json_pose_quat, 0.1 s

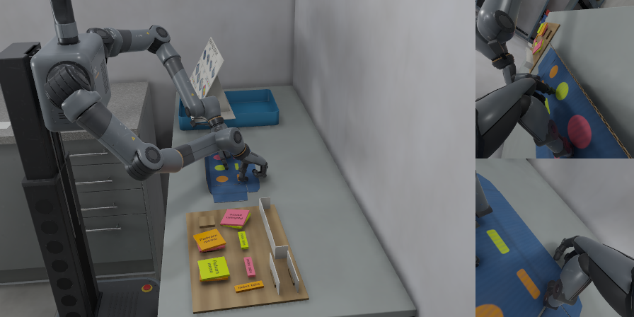R 618 -1 2, -4 -1 -100, 94 33 -4, 26, tips 17 17 108, 27 76 110, 6 44 75, -13 40 67. L 528 150 15, 31 2 -95, -10 99 -2, 72, tips 16 12 121, 29 -108 123, 6 -44 75, -13 -40 67. Base. Camera 454 -1511 909, 6 88 -47, 100 -9 -3
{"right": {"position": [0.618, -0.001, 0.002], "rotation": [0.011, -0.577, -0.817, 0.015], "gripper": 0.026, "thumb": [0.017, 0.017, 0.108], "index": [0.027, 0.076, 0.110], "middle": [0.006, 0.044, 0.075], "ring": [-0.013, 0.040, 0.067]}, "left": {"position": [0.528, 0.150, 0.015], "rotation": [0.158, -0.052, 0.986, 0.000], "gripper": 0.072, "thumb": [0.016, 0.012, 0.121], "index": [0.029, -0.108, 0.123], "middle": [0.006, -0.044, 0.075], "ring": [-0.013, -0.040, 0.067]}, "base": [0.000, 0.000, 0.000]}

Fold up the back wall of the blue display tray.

{"right": {"position": [0.615, 0.001, 0.003], "rotation": [0.014, -0.573, -0.819, 0.018], "gripper": 0.023, "thumb": [0.017, 0.018, 0.108], "index": [0.026, 0.070, 0.108]}, "left": {"position": [0.523, 0.153, -0.004], "rotation": [0.152, -0.043, 0.987, 0.010], "gripper": 0.056, "thumb": [0.018, 0.007, 0.122], "index": [0.029, -0.109, 0.122]}}
